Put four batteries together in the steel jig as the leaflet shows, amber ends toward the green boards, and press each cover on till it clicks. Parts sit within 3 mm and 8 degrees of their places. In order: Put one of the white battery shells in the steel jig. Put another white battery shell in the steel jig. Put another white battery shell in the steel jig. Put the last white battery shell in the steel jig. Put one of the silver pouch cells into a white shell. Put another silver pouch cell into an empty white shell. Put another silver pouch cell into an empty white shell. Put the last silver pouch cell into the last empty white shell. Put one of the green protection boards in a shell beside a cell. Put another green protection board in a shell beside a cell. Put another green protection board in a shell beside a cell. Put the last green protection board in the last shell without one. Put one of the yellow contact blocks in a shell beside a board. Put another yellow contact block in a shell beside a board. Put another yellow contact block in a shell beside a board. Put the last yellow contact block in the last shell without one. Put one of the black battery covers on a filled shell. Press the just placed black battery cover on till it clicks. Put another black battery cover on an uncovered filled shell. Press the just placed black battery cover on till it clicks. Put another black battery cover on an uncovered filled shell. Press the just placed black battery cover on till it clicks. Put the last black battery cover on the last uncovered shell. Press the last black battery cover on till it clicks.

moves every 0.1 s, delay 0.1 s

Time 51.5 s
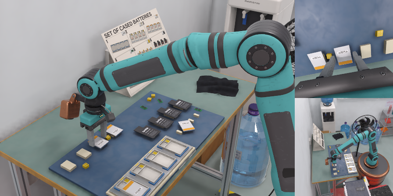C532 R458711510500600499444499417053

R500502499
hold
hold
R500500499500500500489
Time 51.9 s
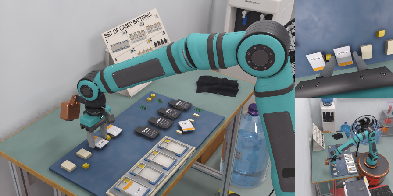C532 R458712510500600499444499417053

hold
hold
hold
R500500500500500500496
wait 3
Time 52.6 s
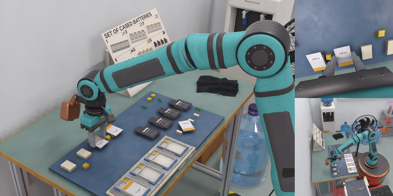C532 R458712510500600499444499417045

R500496499
R501492498
R508483492
R517478483
R530479471
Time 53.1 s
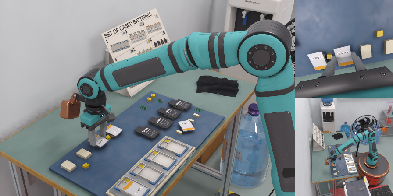C532 R459708509500600499444499417045

R541486462
R547494457
R550498455
R550499454
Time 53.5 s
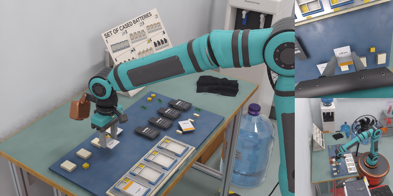C532 R473704496499600500444499417045

R550500455
R549500454
R548501455
R545502458
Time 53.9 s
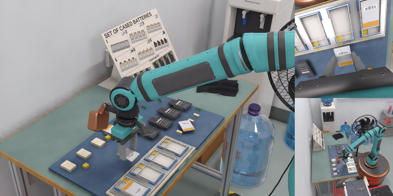C532 R490704480499600500444499417045

R539503464
R527506475
R515508485
R506508494500501499500
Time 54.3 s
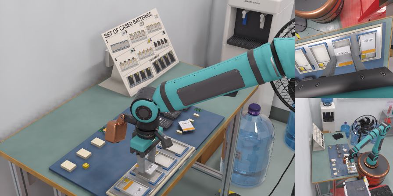C532 R503705468499600500444499417045

R501507498
hold
hold
hold
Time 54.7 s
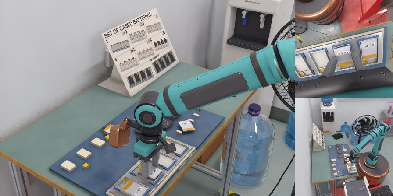C532 R504707467500600500443500418045

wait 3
R498501500
hold
hold
R499501500
hold
hold
R499502500
R499503500
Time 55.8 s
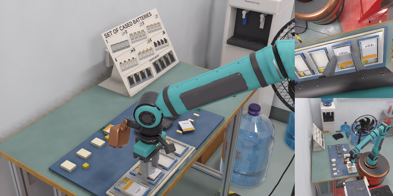C532 R504707467500600500443500418045

R499505500
R499506500
hold
hold
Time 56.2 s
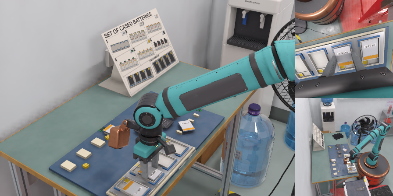C532 R504709467500600500443500418045

hold
R499501500500500500510
R499501500500500500508
hold
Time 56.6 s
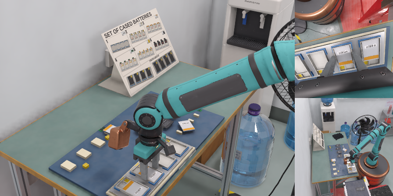C532 R504709468500600500443500418053

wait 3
R499497500
R497493502
R490488514
R482487529
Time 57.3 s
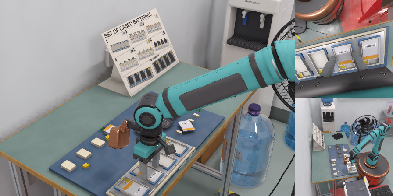C532 R504707468500600500443500418053

R473490544
R467495553
R464499558
R464501560
